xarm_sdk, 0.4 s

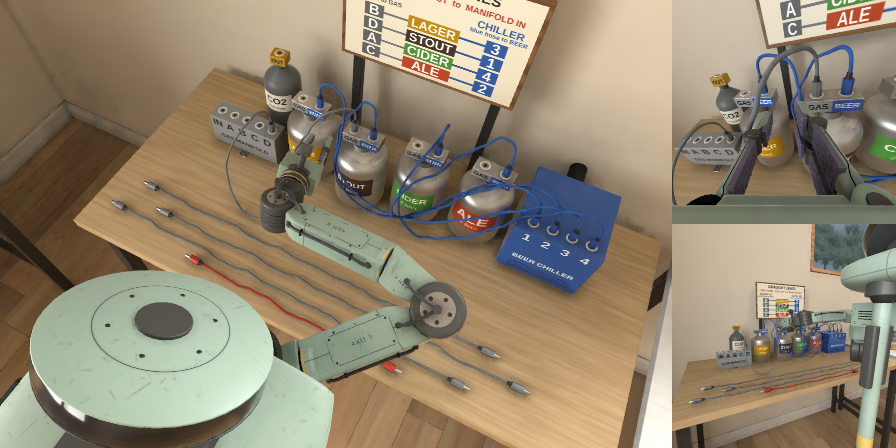R 740 137 1030, 95 16 -27, 11 -98 -17, 28. Base. Camera 65 -249 1950, 47 23 -85, 46 -89 1
arm.set_servo_cartesian([739.5, 137.3, 1030.2, -148.1, -71.3, -24.0])
arm.set_gripper_position(201)
base.move(0.0, 0.0, 0.0)

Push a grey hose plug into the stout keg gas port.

arm.set_servo_cartesian([680.1, 240.4, 1012.0, -148.9, -44.8, -26.1])
